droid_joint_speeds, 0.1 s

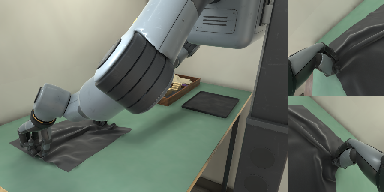R joints 38 15 -87 86 1 -75 98, 450 92 797, -1 0 -100, 100 -2 -1, 0, tips 17 40 124, 24 56 125, 6 53 125, -13 40 66. L joints -8 58 -33 104 15 -36 49, 465 347 798, -2 -1 -100, -100 1 2, 19, tips 17 -30 123, 25 -67 125, 6 -64 124, -13 -40 67. Torso joints 759. Base. Camera -129 745 1224, 48 -81 -34, -85 -52 4

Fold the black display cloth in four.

[-0.01, 0.00, -0.01, 0.00, -0.01, 0.01, 0.01, 1.00, 0.000, 0.018, -0.003, -0.002, -0.023, -0.009, 0.000, -0.012, -0.002, 0.000, 0.000, 0.000, -0.01, 0.01, 0.01, 0.02, 0.00, -0.01, 0.00, 0.82, 0.000, 0.000, 0.000, 0.000, 0.000, 0.000, 0.000, 0.000, 0.000, 0.000, 0.000, 0.000, 0.000, 0.000, 0.000, 0.00]
